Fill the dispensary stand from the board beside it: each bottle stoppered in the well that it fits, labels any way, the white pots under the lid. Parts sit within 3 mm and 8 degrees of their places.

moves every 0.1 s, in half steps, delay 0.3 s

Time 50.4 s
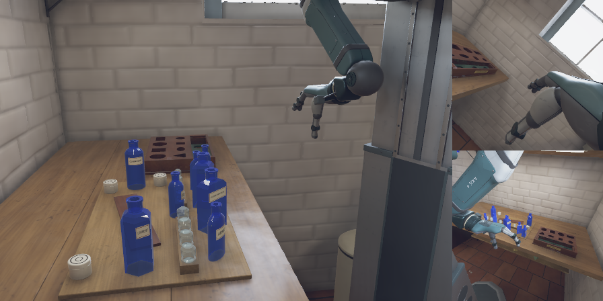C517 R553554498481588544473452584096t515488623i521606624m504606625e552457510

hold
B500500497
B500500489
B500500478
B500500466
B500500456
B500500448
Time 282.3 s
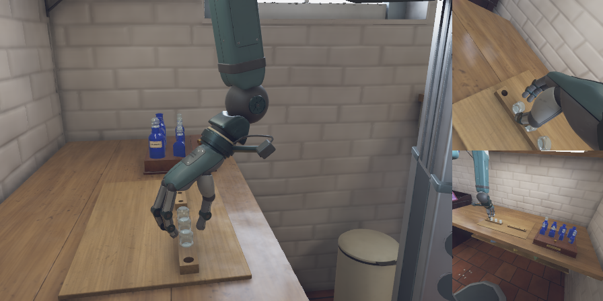C517 R482579392495600498410495456036t515521624i524572625m506572625e503439407

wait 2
Rt500506500i500496500m500495500
hold
Ri500496500m500495500
Rt500505500i500496500m500495500
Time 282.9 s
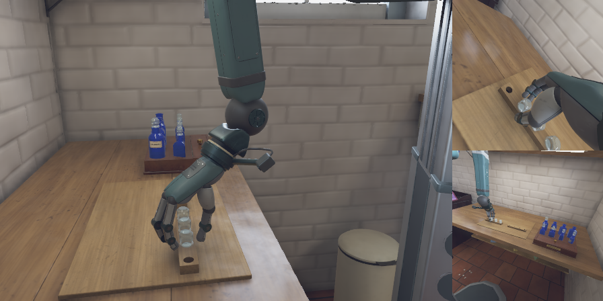C517 R482584392495600498410495456036t515521624i524572625m506572625e503444407

Rt500505500i500496500m500495500
Ri500496500m500495500
Rt500505500i500496500m500495500
Rt500499500i500496500m500500499
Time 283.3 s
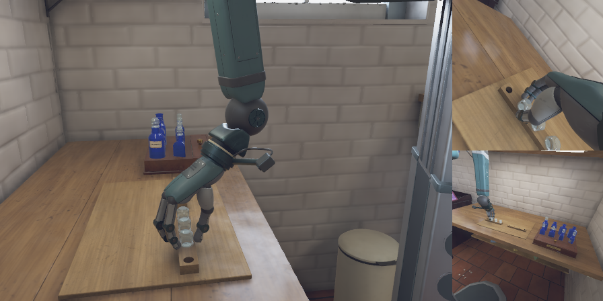C517 R482583392495600498410495456024t515527624i524567625m506566625e503444407

Rt500502499i500499500m500499499
Rt501508497i500498499m500496498
Rt501515496i499496498m500493498
Rt501513497
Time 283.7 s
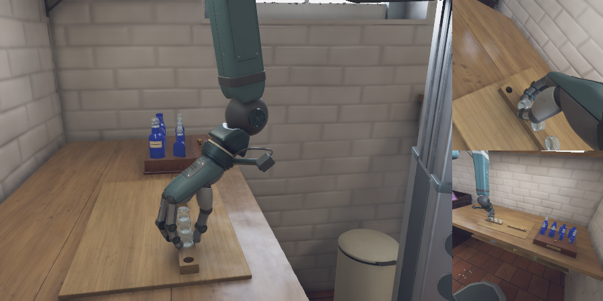C517 R482583392495600498410495456019t515529625i524563625m507563626e503444407

Rt501511497
Rm499494498
hold
hold
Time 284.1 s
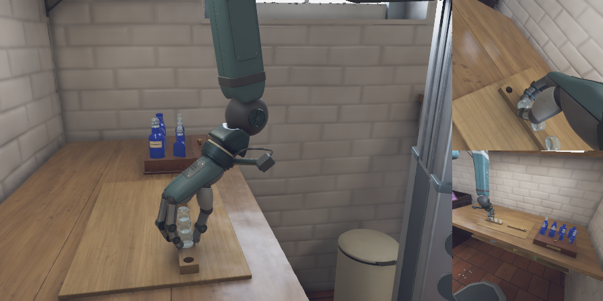C517 R482583392495600498410495456016t515531624i524563625m507562625e503444407

R501490502
R499476503
R496458512500502500500
R493442523500506500500
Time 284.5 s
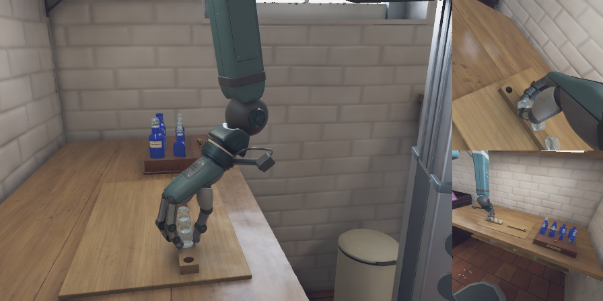C517 R482583392495600498410495456016t515531624i524563625m506562625e503444407

R489436544500512500500
R484436562500516500500
R479448581500522500500t500512497i499494499m500494498
R475460593500526500500t500513496m500493497
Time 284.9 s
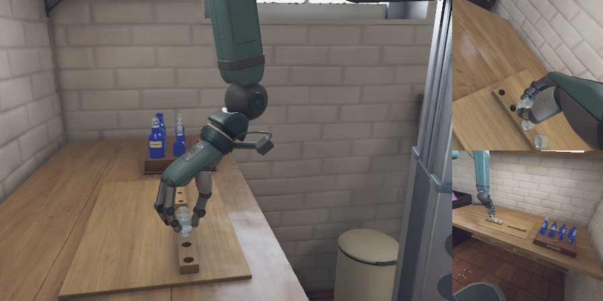C517 R481575395495600498410495458016t515532624i524563625m506562625e502436409

R473468601502528499500t500515496i499493498m500492497
R471472605502528499500
R472474607502528499500
R473476608500528500500t501515495
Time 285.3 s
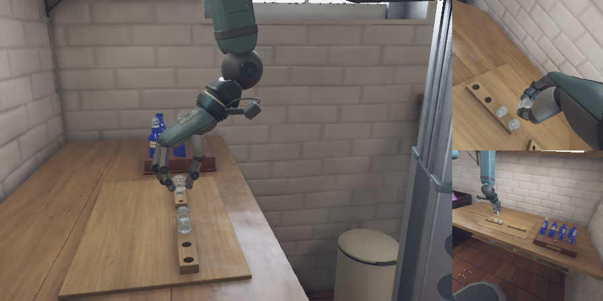C517 R477563411495600498404494472016t515532624i524563625m506562625e498425421

R473476608500528500500
R471474609500526500500
R473474608503526501500
R473474608501524502500
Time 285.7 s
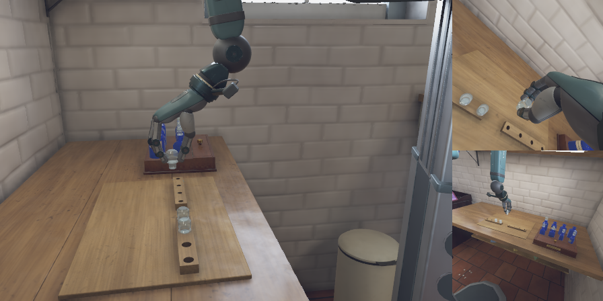C517 R471558433495600499400495493015t515532624i524562625m506562625e496418439

R472476607500524500500
R473474608500524500500
R474474607500522500500
R474474607500522500500
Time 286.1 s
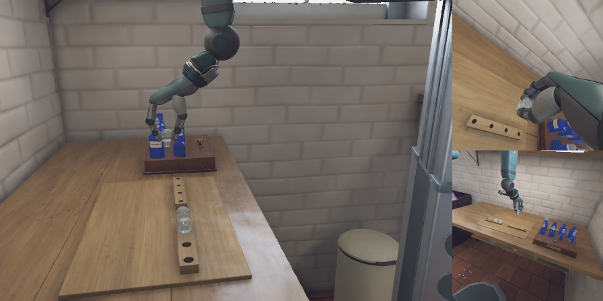C517 R465552455495600501401495513015t515532624i524562625m506562625e498413455

R474476607500520500500
R473474608502518499500
R473474608500518500500
R474476607501518502500
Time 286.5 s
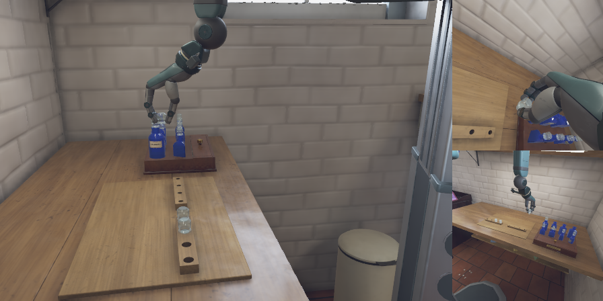C517 R459547478495600501405495530015t515532624i524562625m506562625e502408468

R475482605501516502500
R476490602500516500500
R478508594500514500500
R480526583501510502500
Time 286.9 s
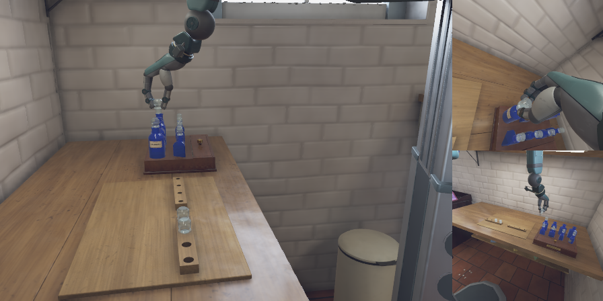C517 R452542500496600502410495543015t515532624i524562625m506562625e507406479

R485542563501508502500
R491548543
R496540524500502500500
R499526510
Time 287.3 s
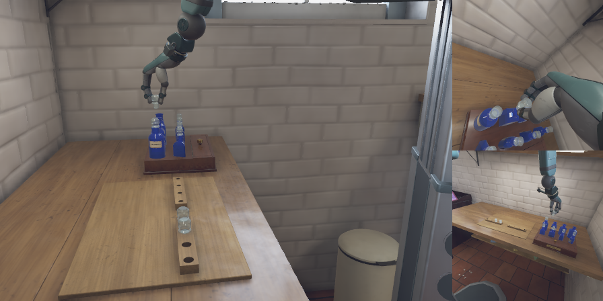C517 R447543520496600502415495552015t515532624i524562625m506562625e509413487

R502512503
R501502502501500502500
R500500500
hold
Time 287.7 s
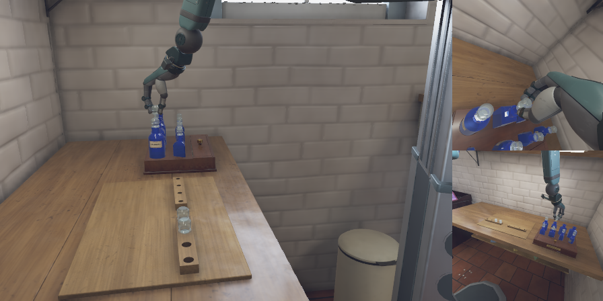C517 R446551526496600502416496554015t515532624i524562625m506562625e508422490

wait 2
R502502499t501517494i499492497m499491496
Rt501518494
R502504496m500490496
R502504496
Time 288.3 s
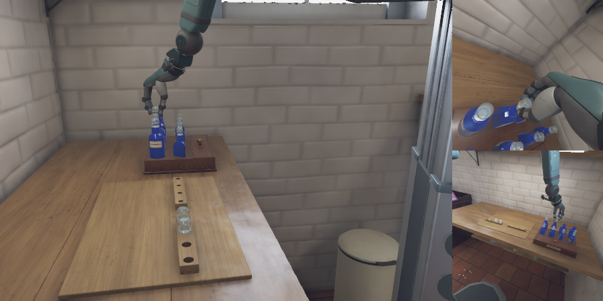C517 R446552527496600503416495554015t515532624i524562625m506562625e508423491

R502504496
R501504497i498492498
R500508500
R500512500
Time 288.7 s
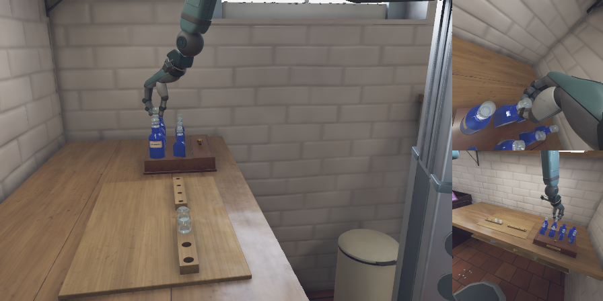C517 R446553526496600503416495554014t515532624i524562624m506561625e508423490

R500514500
R502514499
hold
hold
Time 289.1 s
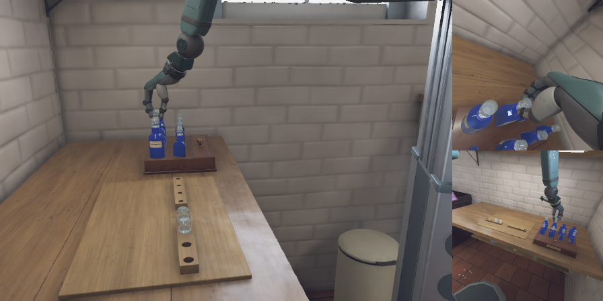C517 R446554526496600503416495554015t515532624i523562625m507562625e508425491

hold
R502518499t503528488i498487495m499486493
R502528499t505537481i497482492m498481490
R502534499t505538481
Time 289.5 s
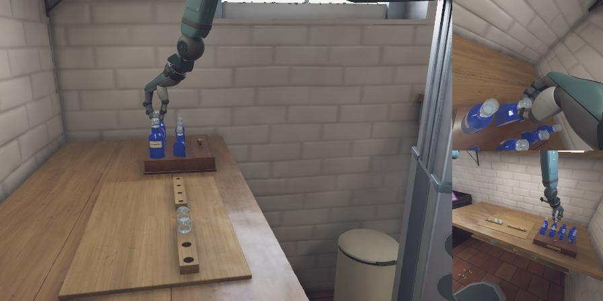C517 R446555526495600503416494554014t515532624i523562625m507561625e508426491

R503536498i497481492
R503532498t506538480i498482493
hold
hold
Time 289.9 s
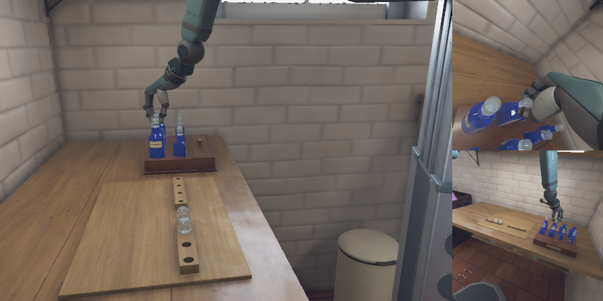C517 R446558526495600503416494554012t515534623i522562624m503559623e508428491

R503524501t504529487i499486495m502486494
R503516501t501510497i499495499m501496499
R502510499t500499500i499501500m500501500
R502504499t499497500i499503500m499503500
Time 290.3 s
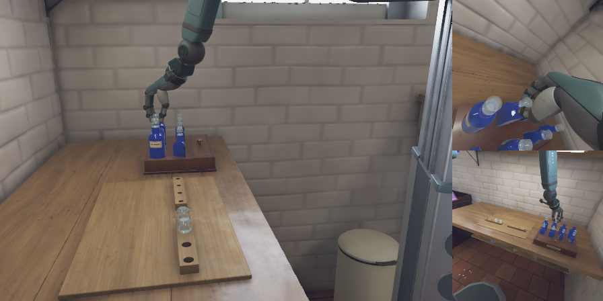C517 R446558526494600504416493554012t515534623i523562624m503559623e508429491

R503502498t499496500i499505500m499505500
Rt500490500i500509500m500511501
Rt500490500i501510500m502511501
Rt500494501i501506501m503506502
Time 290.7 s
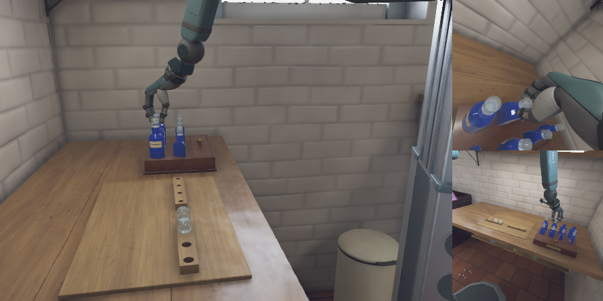C517 R446558526495600503416494554016t515532624i523564625m503561623e508428491

Ri501500501
Rm502499501
R499500498t500499500i500498500m501501500
R499490498
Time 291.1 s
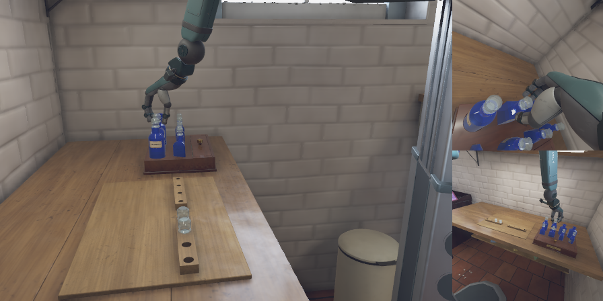C517 R447558526496600503416495554036t515522624i523574625m505572625e508428491

R501478497
R502458492500498500500
R506442482
R510436466500496500500
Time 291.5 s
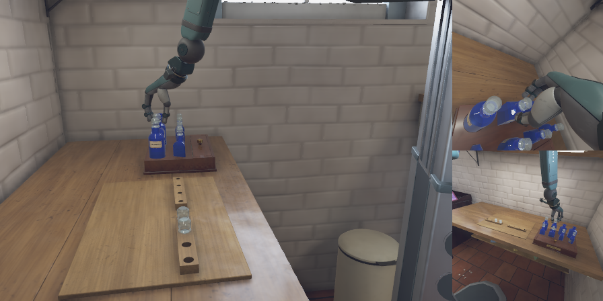C517 R447557525496600503416495554036t515521624i524572626m506572625e508427491

R514442447500492500500
R520460426499490498500
R523482411499488498500
R525502403500484500500
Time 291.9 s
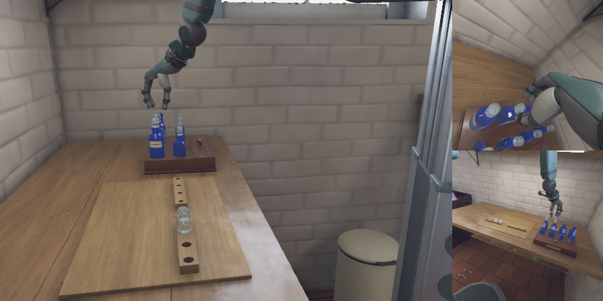C517 R448544520495600503415494552036t515521624i524572626m506573625e509415488

R526514397500484500500
R526520397499482498500
R526522397499482498500
R527524394500480500500
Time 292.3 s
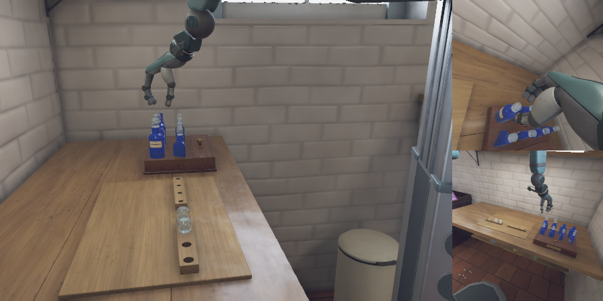C517 R454541501495600503410494543036t515521624i524572626m506573625e508406480

R527524394500480500500
R527524394500480500500
R527524394498478501500
R527524394499478498500
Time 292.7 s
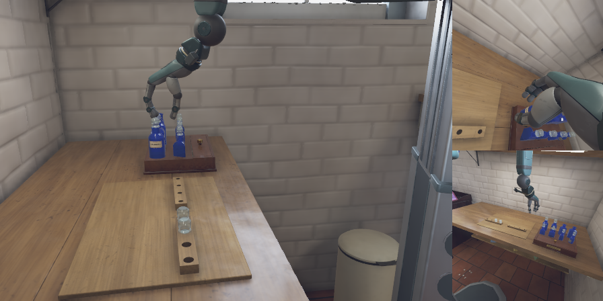C517 R459545482495600502405495531036t515521624i524572626m506573625e503407470

R527522394499476498500
R528522393500474500500
R528522393500474500500
R528522393498474501500
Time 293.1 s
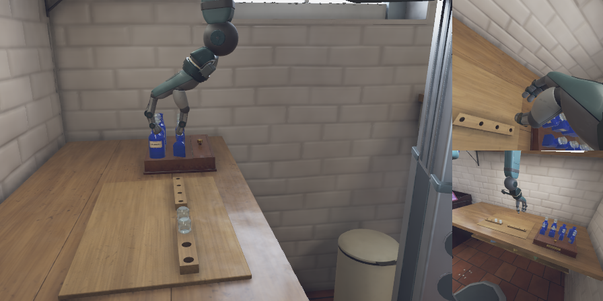C517 R465551459495600501401495516036t515521624i524572626m506573625e499411458

R528524393498474501500
R527526394500472500500
R526528397499472498500
R526536404499476498500
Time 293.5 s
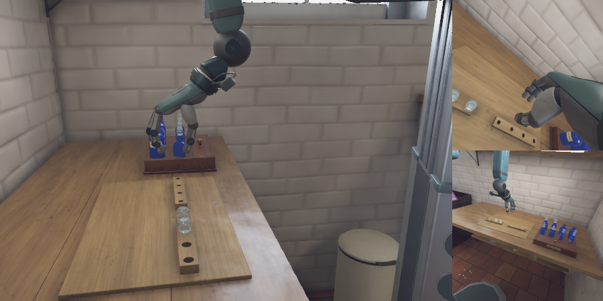C517 R471555437495600500400495496036t515521624i524572626m506573625e496416442

R524544417498478501500
R518550437498482501500
R512550455500488500500
R508540471
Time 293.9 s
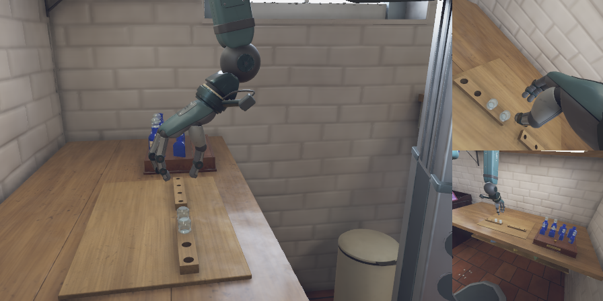C517 R477563414496600499403495474036t515521624i524572626m506573625e497423425

R505526485500498500500
R503512493500498500500
hold
hold
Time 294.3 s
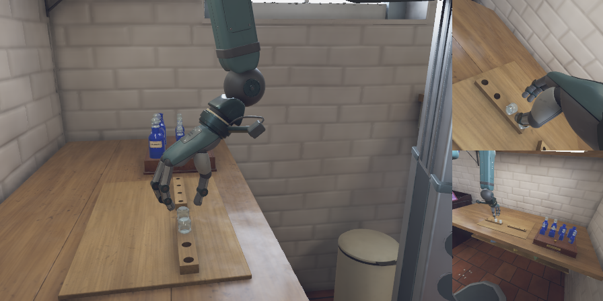C517 R479572406495600499406495467036t515521624i524572626m506573625e499433417

hold
R501518497
R500538496
R500546496500498500500
R500540496
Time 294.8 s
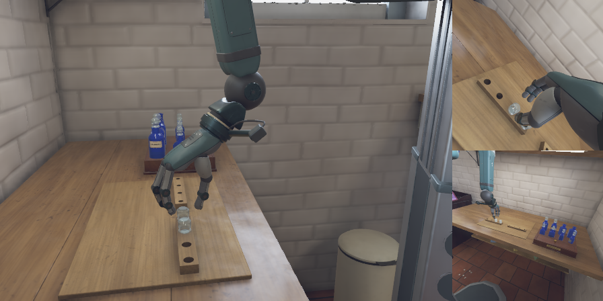C517 R480574405495600499406495466036t515521624i524572626m506573625e499435416

R502522499
R501506502
hold
hold
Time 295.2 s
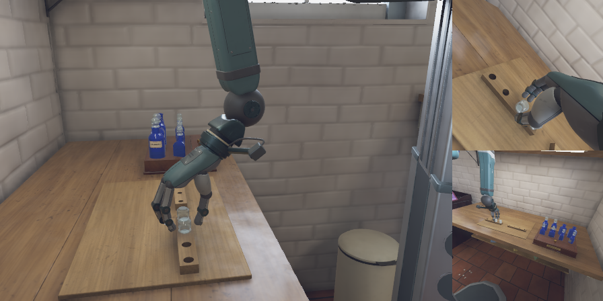C517 R479582404495600499406495465036t515521624i524572626m506573625e499443415

Rt501505500i500494500m500495500
hold
R500500500i500494500m500495500
Rt500504500i500494500m500495500
Rt500504500i500494500m500495500
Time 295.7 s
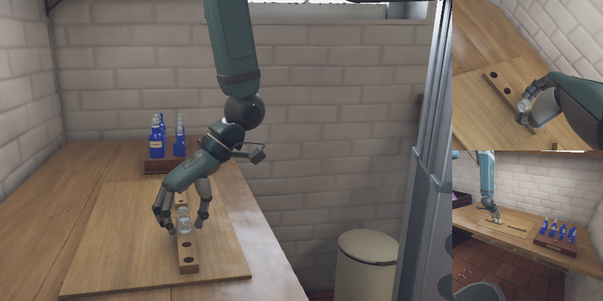C517 R480583404495600499406495465035t515522624i524571626m506572625e499444415

Rt500504500i500494500m500495500
Rt500504500i500493500m500495500
Rt500499500i500499499m500495500
Rt500503499i500496498m500499499
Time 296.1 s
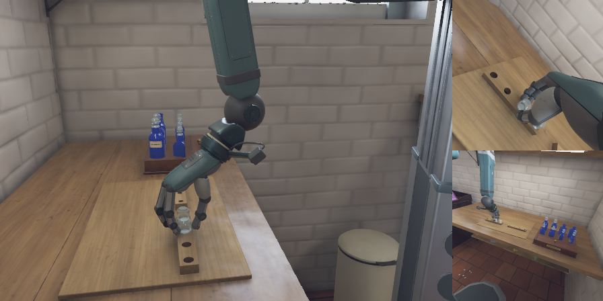C517 R480583404495600499406495465022t515527624i524563626m506565625e499444415

Rt501510498i499494498m500497498
Rt501514497m500497498
Ri499494499
Ri498493498m500495498
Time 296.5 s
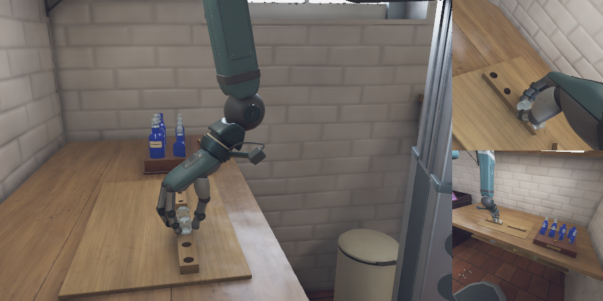C517 R479583404495600499406495465019t515527625i524560625m506561626e499444415

hold
hold
R498488501
R498476504500502500500
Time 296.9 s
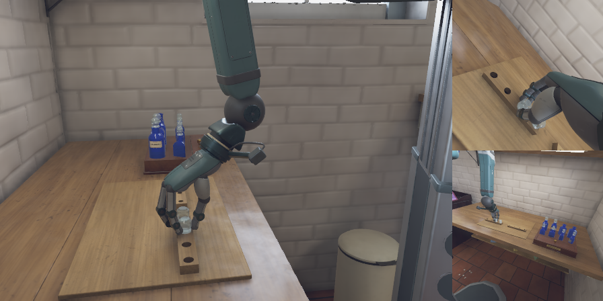C517 R480583404495600499406495465016t515530624i524560626m506561625e499444415

R496456512500504500500
R490440522500506500500
R483432541500512500500
R475430558500516500500
